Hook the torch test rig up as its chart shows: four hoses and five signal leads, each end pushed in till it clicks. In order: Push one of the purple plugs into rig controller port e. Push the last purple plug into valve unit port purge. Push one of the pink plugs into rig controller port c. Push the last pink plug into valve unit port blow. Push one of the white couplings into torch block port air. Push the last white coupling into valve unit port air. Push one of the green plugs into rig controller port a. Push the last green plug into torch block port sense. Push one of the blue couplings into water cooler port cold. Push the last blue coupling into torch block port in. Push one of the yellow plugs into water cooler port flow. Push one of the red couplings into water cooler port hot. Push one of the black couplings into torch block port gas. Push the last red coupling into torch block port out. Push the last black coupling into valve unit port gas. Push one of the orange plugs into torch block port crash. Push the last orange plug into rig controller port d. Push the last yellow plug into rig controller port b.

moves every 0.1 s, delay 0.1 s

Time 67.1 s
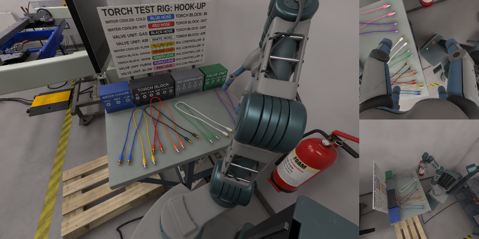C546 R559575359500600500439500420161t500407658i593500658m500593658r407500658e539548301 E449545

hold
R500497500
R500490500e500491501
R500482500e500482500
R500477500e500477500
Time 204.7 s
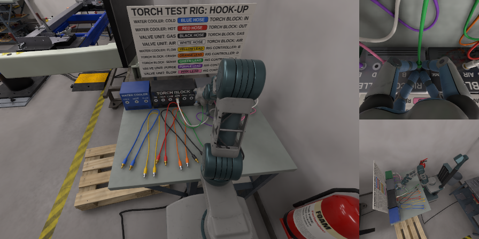C549 R529647428491571570423450541015t500480654i522500657m500514653r487500652e534551331 E494549

R504471466494509505500t500497502i502500501m500507503r492500503
R504473460489516510500t500496503i503500501m500509504r490500504
R504480461484523513500t500496502m500508504r491500504
R503487464482528514500t500497501m500506502r493500503
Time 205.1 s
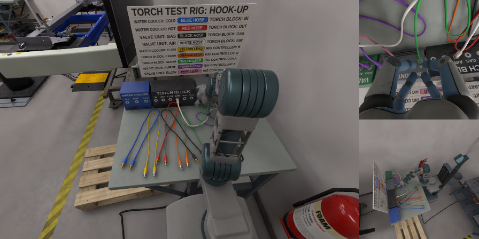C549 R531636414495578562437449558025t500477657i524500657m500521655r480500655e532547314 E494549

R503491465482531513500
R504492464483532511500i501500500m500503501
R504494464483533509500t500499500e486501491
R503496463483534508500e486500495
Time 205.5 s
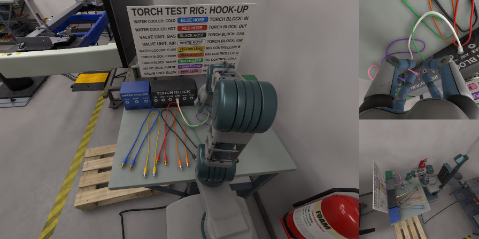C549 R533632398503591542479460589032t500474657i526500657m500525657r475500657e527547304 E494549

R503498463484535506500
R504500463485535503500r499500500
R503501464485535501500
R503502464486535499500
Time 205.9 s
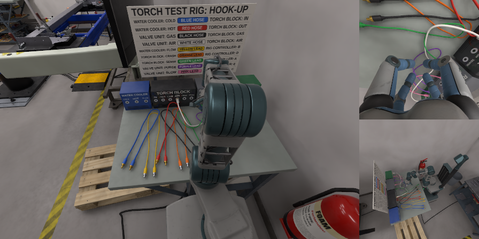C549 R535631381511598517528480594034t500474657i526500657m500526657r474500657e522547302 E494549

R503503464487536497500
R503505463487536495500
R503506463487536492500
R504507464488535490500
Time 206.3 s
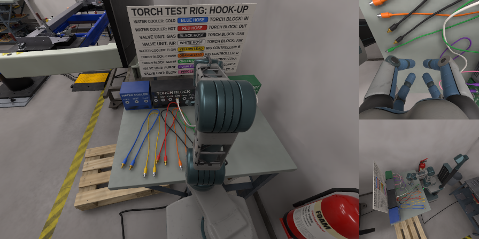C549 R537633365518598491571493570034t500474657i526500657m500526657r474500657e519547304 E494549

R504508464489534488500
R504511464489534486500
R503513465490533484500
R503514465490532482500
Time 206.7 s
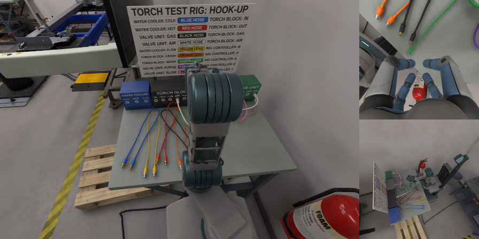C549 R539637349525591467595485529034t500474657i526500657m500526657r474500657e515547310 E494549

R503516466491531481500
R503522467492528481500
R503527468493523482500
R502527475495514488500
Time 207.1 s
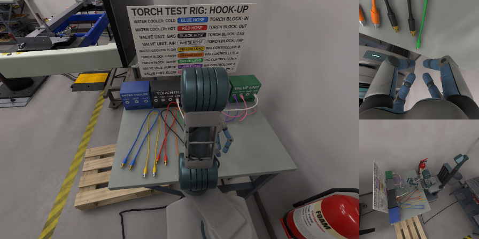C549 R541644334529578445591460491034t500474657i526500657m500526657r474500657e512550319 E494549

R501524485498506495500
R501516494
hold
hold
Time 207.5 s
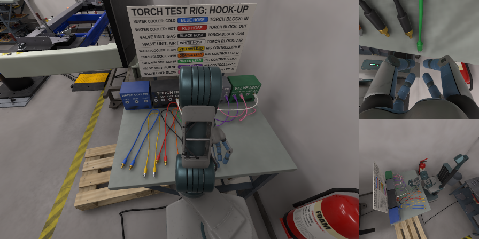C549 R542653329529574439587453484034t500474657i526500657m500526657r474500657e510552325 E494549

hold
hold
hold
hold
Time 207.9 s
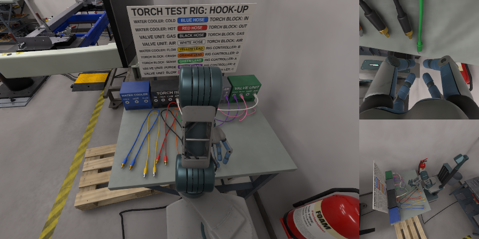C549 R542653329529574440587453484034t500474657i526500657m500526657r474500657e510552325 E494549

hold
hold
hold
hold
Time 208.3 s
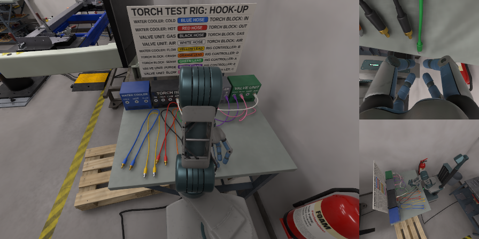C549 R542653329529574440587453484034t500474657i526500657m500526657r474500657e510552325 E494549

hold
hold
R500501500
R498506504499500499500
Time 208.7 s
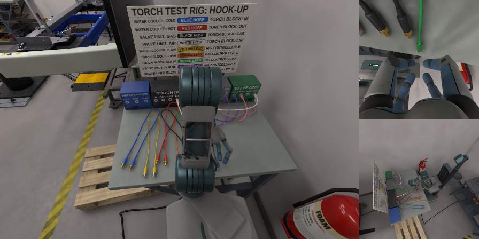C549 R542653329529574440587453484034t500474657i526500657m500526657r474500657e510552325 E494549

R497511508497499498500
R496516509496499498500
R497518508496499498500
R498517506497499499500
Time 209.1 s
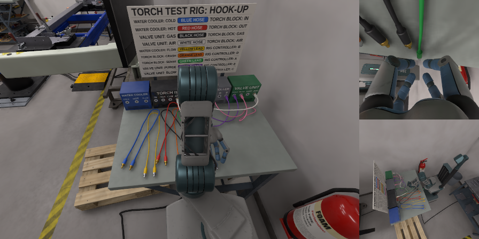C549 R540658331532571437586450487034t500474657i526500657m500526657r474500657e509556332 E494549

R499515504
R499511502
R500506500
R500503500
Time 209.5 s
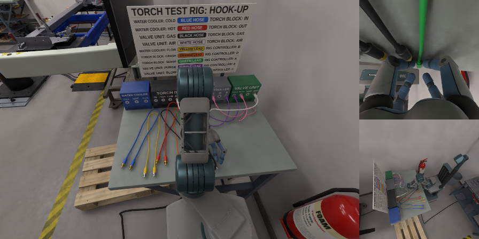C549 R540663333533569436585449489033t500474657i525500657m500526657r474500657e509560339 E494549

Rt500499501
Ri502500501
Rt500497502i503500502
hold
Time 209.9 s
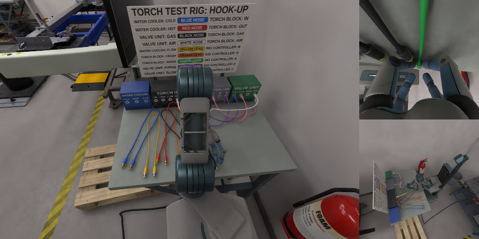C549 R540664333533569436586449489032t500476657i524500656m500526657r474500657e509560339 E494549

Rt500496502i504500502
hold
Rt500495502i505500502
Rt500498501i503500502m500499500
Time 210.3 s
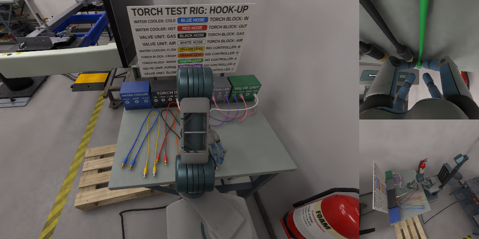C549 R540664333533569436586449489032t500476657i524500657m500526657r474500657e509560339 E494549

Rt500510501i490500501m500488500r511500500
R501503500
R501503499t500502500i498500500m500493500r511500500
Rt500510492i483500489m500486490r514500491
